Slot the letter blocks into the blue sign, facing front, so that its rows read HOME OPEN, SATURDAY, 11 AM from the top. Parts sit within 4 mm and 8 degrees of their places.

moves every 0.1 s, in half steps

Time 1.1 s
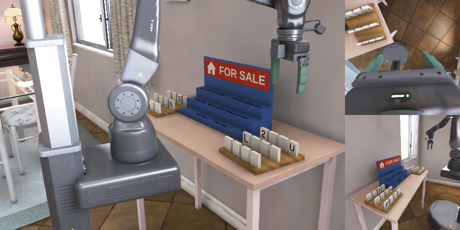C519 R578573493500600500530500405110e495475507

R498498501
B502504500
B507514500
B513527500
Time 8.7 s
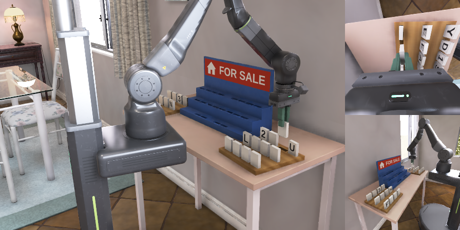C519 R598627563501600498416500446011e539496567

R469446534493444500500
R458456554494434501500
R450466571497424502500
R443476585498416504500
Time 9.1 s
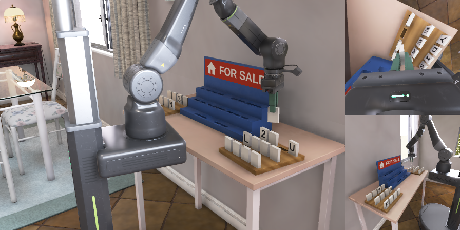C519 R590617575502600495453497412011e528489572

R436482597499412506500
R433488604499408506500
R431494609500404504500
R430498610501402506500
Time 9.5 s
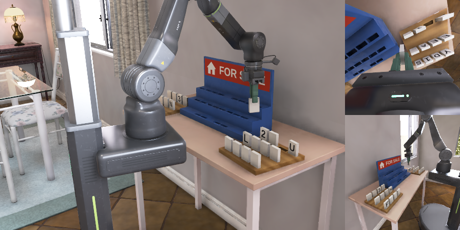C519 R577615594502600494513494401011e517486581

R431502612501402506500
R431506612501402506500
R431508612501402506500
R432510611502402503500
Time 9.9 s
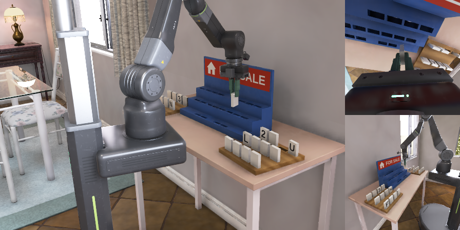C519 R560616622501600496583497445011e509486593

R432510611502406503500
R434512610503412505500
R438514605503418505500
R443512594504426502500
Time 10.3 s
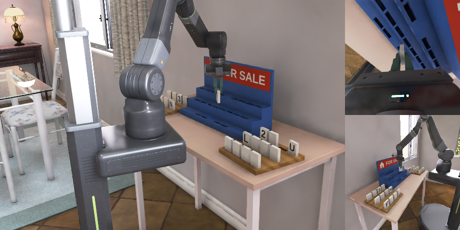C519 R546618647501600498599500510011e503490605

R450510586504436502500
R459508570504448502500
R467508553503460501500
R479504530503476501500
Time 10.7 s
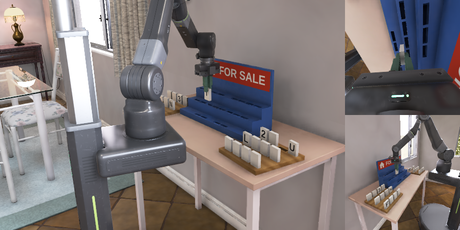C519 R537621663500600500587500549011e498495613

R491500513500490500500
hold
hold
R499498498503500501500
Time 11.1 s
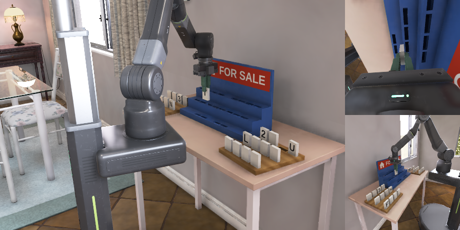C519 R536621665500600499585500553011e498495614

hold
R498498497500500500500
hold
R502500499
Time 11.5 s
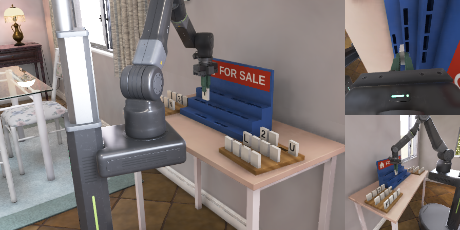C519 R536621665500600500584500554011e498495614

R513508506
R524518511
R520526509
R509528504
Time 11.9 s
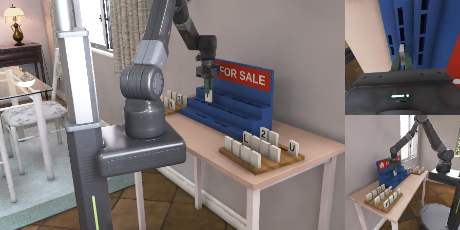C519 R539624667500600500584500554011e501499617

R502526499
R498524497
R498520497
R499514498
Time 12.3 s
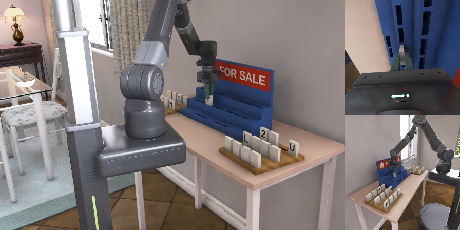C519 R540631667500600500584500553011e502502620

R499508498
hold
hold
R499500498500500500523
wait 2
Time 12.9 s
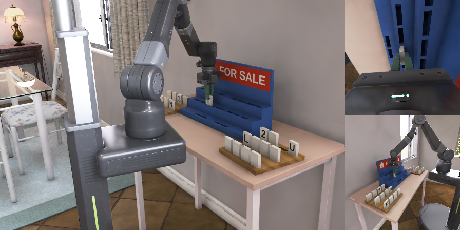C519 R540631667500600500584500554011e502502621

hold
hold
hold
hold
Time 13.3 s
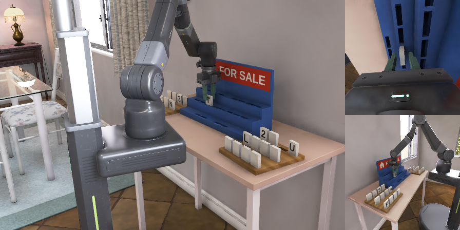C519 R540632667500600500584500554034e502502621

hold
hold
hold
R500498496
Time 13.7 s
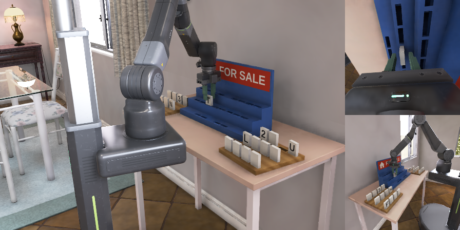C519 R540632667500600500584500554034e502502621

hold
hold
hold
R499478498
R499458498500504500500
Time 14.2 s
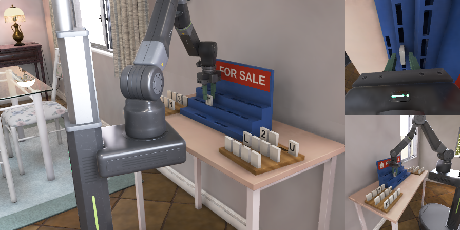C519 R540630667500600500584500554034e502501620

R494454506502522499500
R486460516500542500500
R481468526500562500500
R477476535500578500500
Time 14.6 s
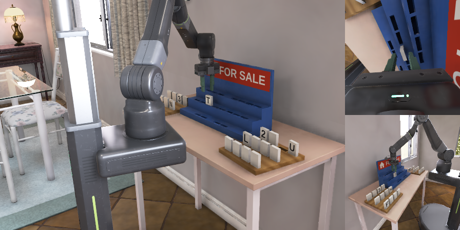C519 R538621671500600500597500526034e499498617

R473482540500588500500
R470486547500596500500
R468492551501600502500
R467496553501600502500
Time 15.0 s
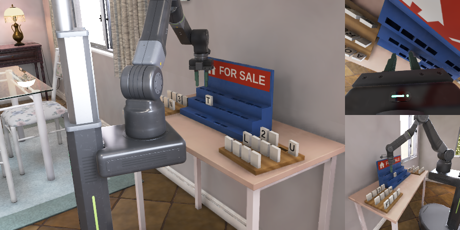C519 R531619682500600500590500456034e495500621

R467502556501600502500
R465506557500600500500
R466510559500600500500
R469512560502602499500
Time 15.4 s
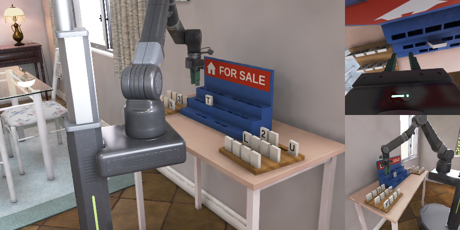C519 R524620695500600500534500406034e491506628

R472516557503602501500
R473520555501600502500
R478524552500600500500
R483526548500600500500
